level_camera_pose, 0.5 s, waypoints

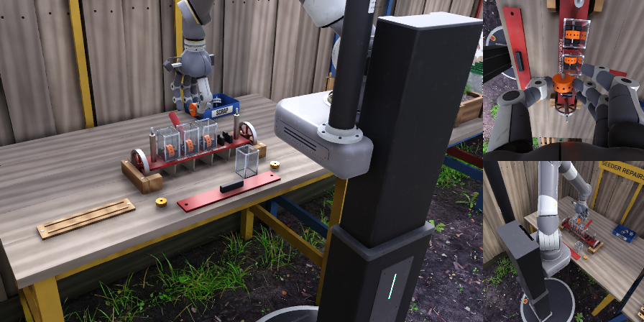R -122 496 1271, -1 100 0, -59 0 81, 34, tips 0 -31 175, 30 39 178, 0 26 178, -30 39 178. Base. Camera 719, 2 47 88, 100 -4 0
R469624568499600500441500581034t500500500i500500500m500500500r500500500 B500500500

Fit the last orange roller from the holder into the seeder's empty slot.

R489626589500600500441500581019t500507498m500488496
